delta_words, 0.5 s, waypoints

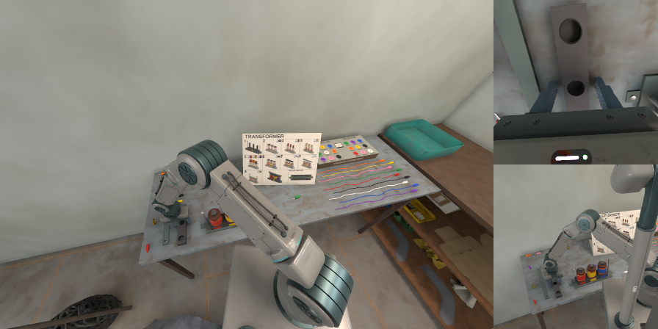R -317 794 316, 0 100 0, 97 0 23, 60. Base. Head 6 49. Camera 811, 0 75 66, 100 0 0

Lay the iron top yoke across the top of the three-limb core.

R down 1 tipaway 0 close 31 B500500500 E501500
